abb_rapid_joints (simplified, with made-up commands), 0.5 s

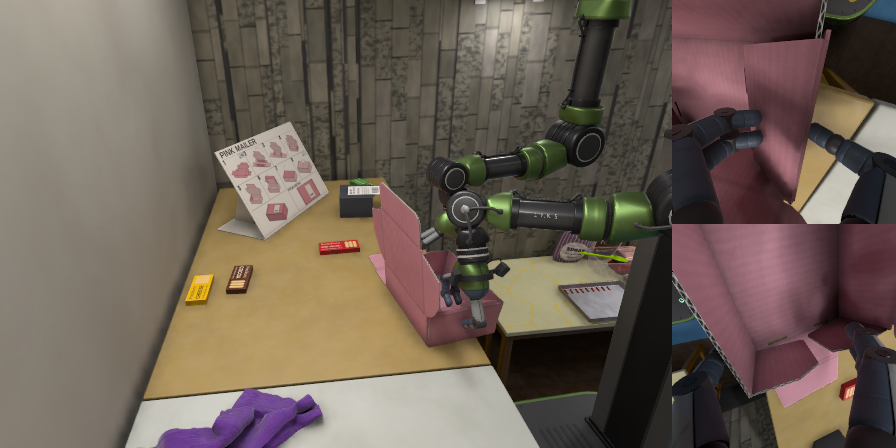R joints -9 -5 96 3 -110 12, 450 -171 54, 35 -1 -94, 94 -3 35, 126, tips 0 -70 145, 12 74 146, -12 80 143. L joints -29 7 82 -24 -102 -56, 469 28 48, 6 -22 -97, -10 97 -22, 42, tips 0 31 129, 12 -29 127, -12 -27 127. Torso joints 755. Base. Camera 809 766 643, -11 -90 -43, -99 14 -4
T_ROB_R: MoveAbsJ [-9.2,-4.7,96.0,3.4,-109.7,11.5], v10, fine, tool0;
T_ROB_R: g_MoveTo 126.1;
T_ROB_R: Set_thumb [0.0,-70.2,145.5];
T_ROB_R: Set_index [11.5,73.6,146.4];
T_ROB_R: Set_middle [-11.5,79.9,143.0];
T_ROB_L: MoveAbsJ [-29.3,6.9,81.5,-23.7,-101.6,-55.9], v10, fine, tool0;
T_ROB_L: g_MoveTo 41.8;
T_ROB_L: Set_thumb [0.0,30.8,129.4];
T_ROB_L: Set_index [11.5,-28.7,127.2];
T_ROB_L: Set_middle [-11.5,-27.4,127.2];
Set_torso [755.2];
Set_base [0.0,0.0,0.0];

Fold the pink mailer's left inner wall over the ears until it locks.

T_ROB_R: MoveAbsJ [-12.3,-0.2,92.0,13.3,-110.7,36.6], v80, fine, tool0;
T_ROB_R: g_MoveTo 125.9;
T_ROB_R: Set_thumb [0.0,-70.2,145.4];
T_ROB_R: Set_index [11.5,73.1,146.7];
T_ROB_R: Set_middle [-11.5,74.8,145.6];
T_ROB_L: MoveAbsJ [-29.5,7.0,80.6,-24.0,-101.4,-55.5], v10, fine, tool0;
T_ROB_L: g_MoveTo 38.8;
T_ROB_L: Set_thumb [0.0,28.8,128.3];
T_ROB_L: Set_index [11.5,-27.1,128.6];
T_ROB_L: Set_middle [-11.5,-26.4,128.9];
Set_base [0.2,0.0,0.0];
